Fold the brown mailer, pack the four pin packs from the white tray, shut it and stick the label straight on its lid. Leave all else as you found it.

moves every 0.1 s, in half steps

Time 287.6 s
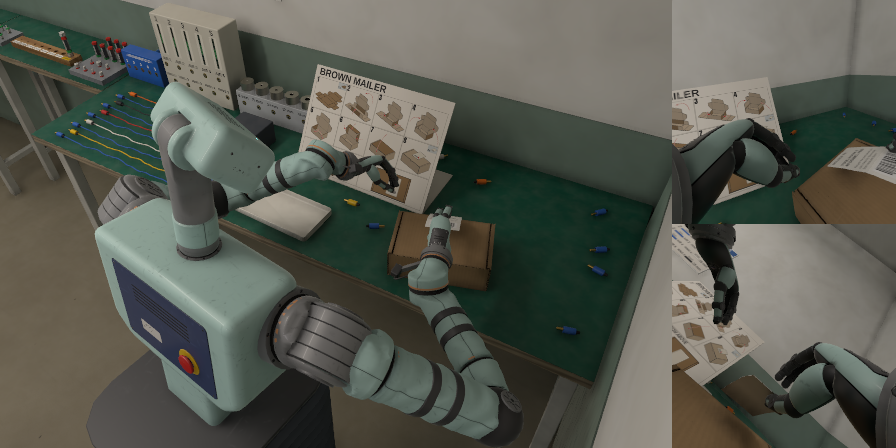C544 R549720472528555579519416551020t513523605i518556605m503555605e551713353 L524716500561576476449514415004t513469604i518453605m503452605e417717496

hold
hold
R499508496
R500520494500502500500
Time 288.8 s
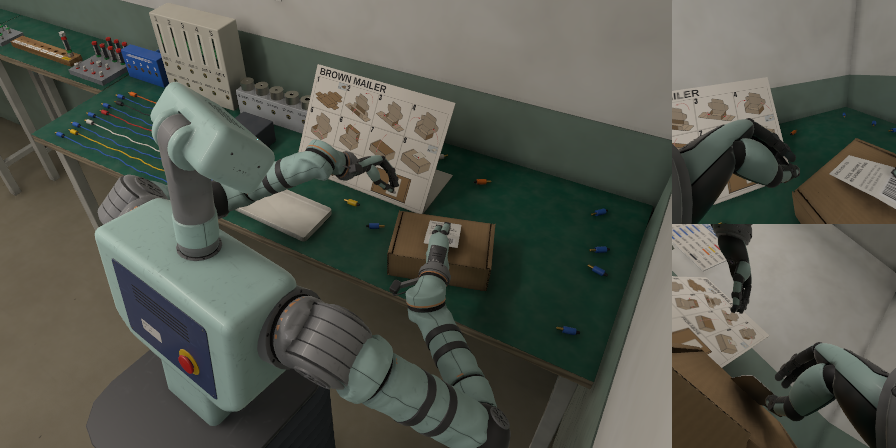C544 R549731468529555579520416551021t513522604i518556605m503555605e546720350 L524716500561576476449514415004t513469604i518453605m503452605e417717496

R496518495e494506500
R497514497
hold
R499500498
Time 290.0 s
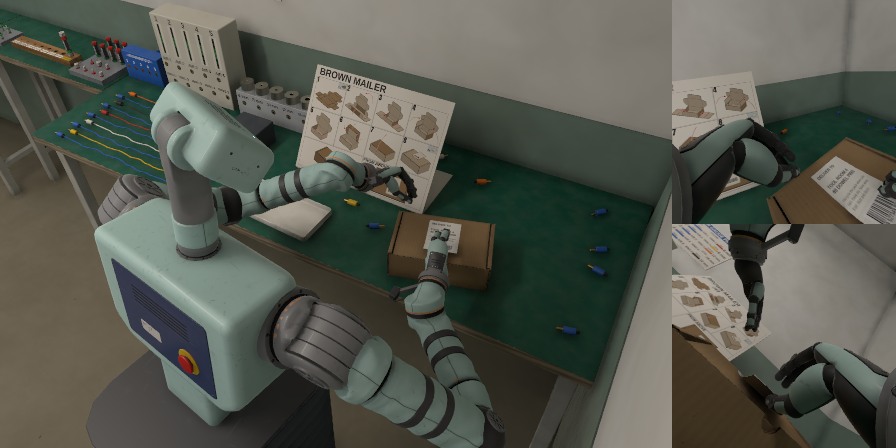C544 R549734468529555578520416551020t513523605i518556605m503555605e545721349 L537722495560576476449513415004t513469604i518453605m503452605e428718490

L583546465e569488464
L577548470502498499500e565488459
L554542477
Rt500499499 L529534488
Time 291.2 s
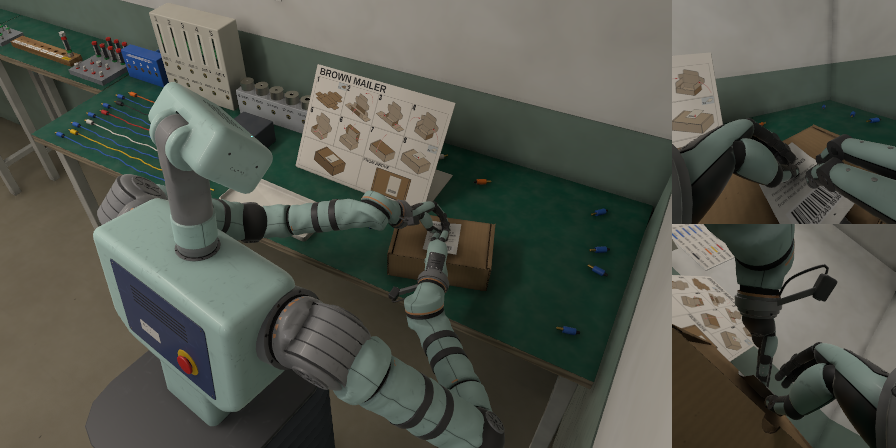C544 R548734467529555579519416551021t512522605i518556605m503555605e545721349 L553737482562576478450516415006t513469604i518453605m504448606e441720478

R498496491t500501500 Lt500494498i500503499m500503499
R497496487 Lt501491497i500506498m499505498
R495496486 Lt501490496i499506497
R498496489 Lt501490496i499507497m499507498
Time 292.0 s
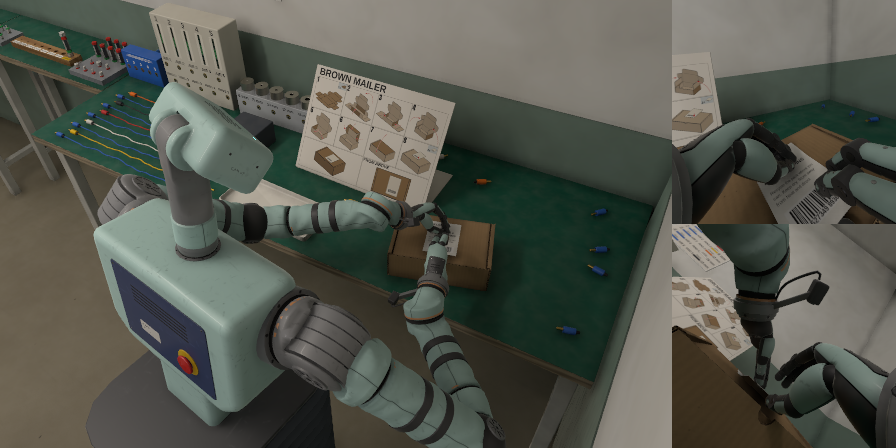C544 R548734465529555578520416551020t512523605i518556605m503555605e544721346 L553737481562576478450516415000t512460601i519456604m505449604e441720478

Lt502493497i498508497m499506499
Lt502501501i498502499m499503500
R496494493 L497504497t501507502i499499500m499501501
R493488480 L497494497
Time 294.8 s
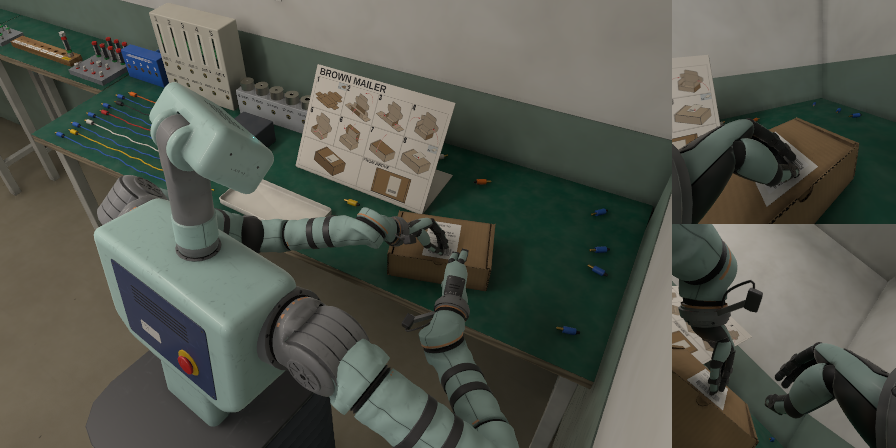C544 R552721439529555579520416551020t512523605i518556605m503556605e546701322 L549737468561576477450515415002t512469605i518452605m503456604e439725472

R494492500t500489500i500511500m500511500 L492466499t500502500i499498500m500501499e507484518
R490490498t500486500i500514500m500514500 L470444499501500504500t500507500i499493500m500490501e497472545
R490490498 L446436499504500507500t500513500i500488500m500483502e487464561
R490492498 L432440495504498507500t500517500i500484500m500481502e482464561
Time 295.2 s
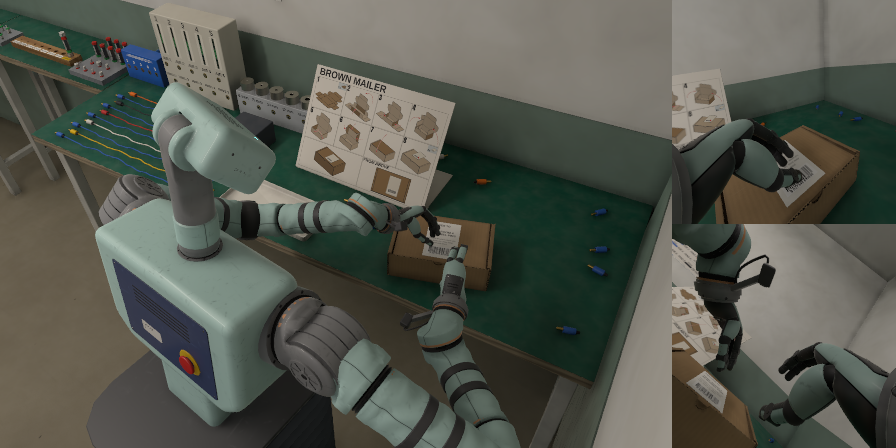C544 R551719439529555579520416551047t512510605i518570605m503570605e546700321 L542726468559578479450514415021t512478605i518443606m503445605e438720481

R490492498 L427446492504498507500t500517500i500484500m500481501e477480541
R492492499 L424452486505500509500m500487500e478500517
R493492498 L423458482504500510500e480512501
R492492497 L420462482504498510500e482518495
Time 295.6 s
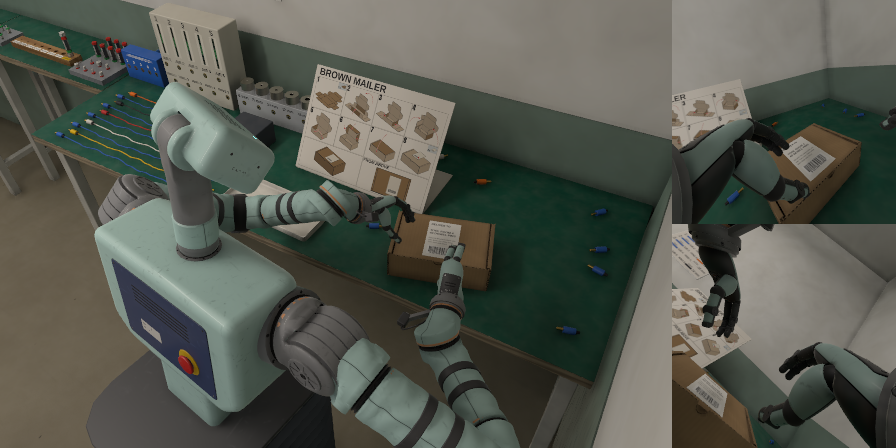C544 R550718439529555579520416551049t512508605i518571605m503570605e546700321 L525716465554582482450514415049t512491605i518430605m503429606e433719486

R490492498 L422466480505498509500i500499500
R492492499 L439474484505500509500
R493492498 L460482490505500509500
L479490494
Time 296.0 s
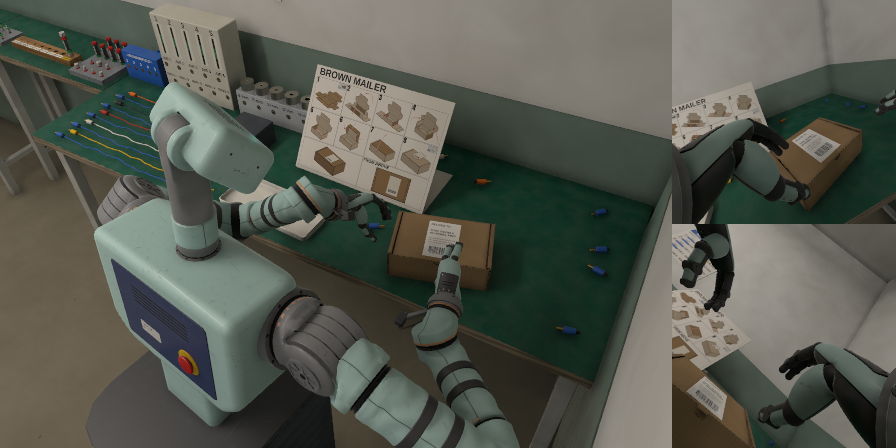C544 R549717438529555579520416551049t512508605i518571605m503570605e546699321 L513712462550585485449515415050t512492605i518430605m503429606e431723483

R497498500
hold
hold
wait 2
R494496500
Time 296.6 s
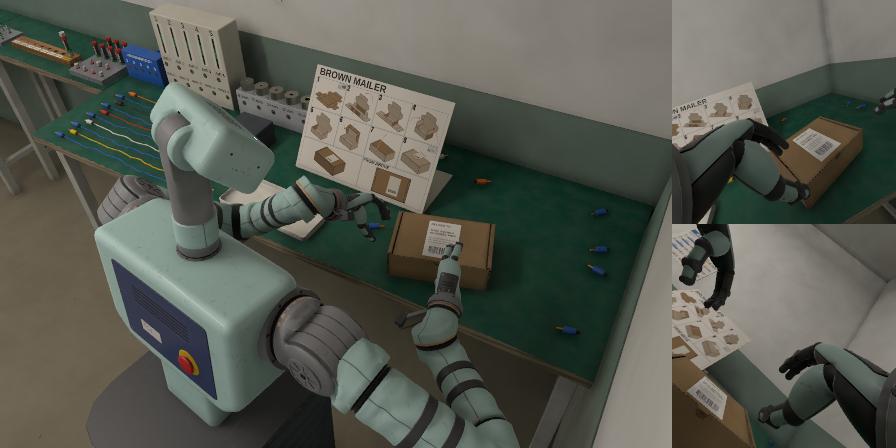C544 R549717438529555579520416551049t512508605i518571605m503570605e546699321 L513712462549586485450514415050t512492605i518430605m503429606e431724482

hold
hold
hold
hold
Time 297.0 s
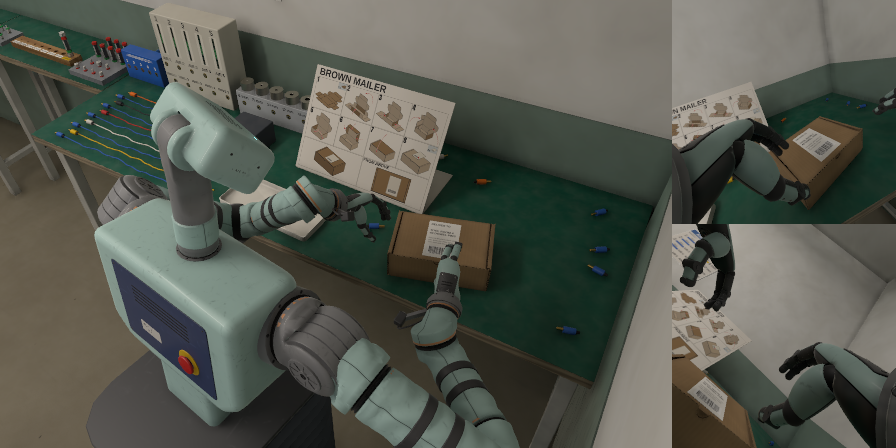C544 R548717438529555579520416551049t512508605i518571605m503570605e546699321 L513712462549586485449514415050t512492605i518430605m503429606e431724482

hold
hold
hold
hold
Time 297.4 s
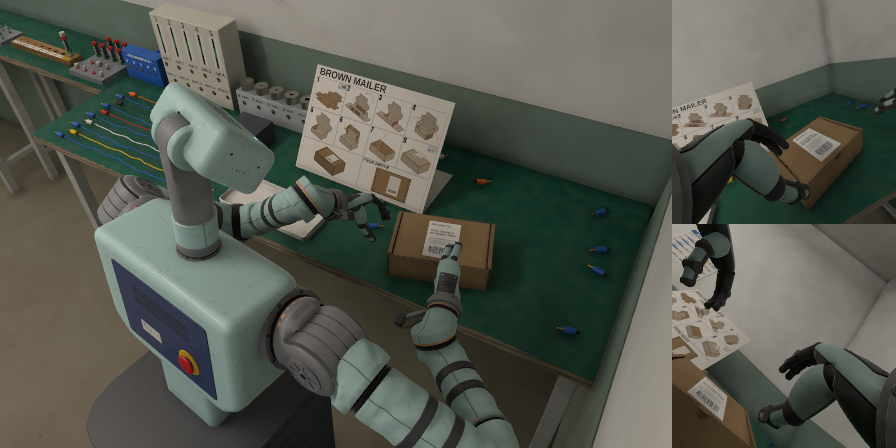C544 R548717438529555579520416551049t512508605i518571605m503570605e546699321 L513712462549586485450514415050t512492605i518430605m503429606e431724482

done
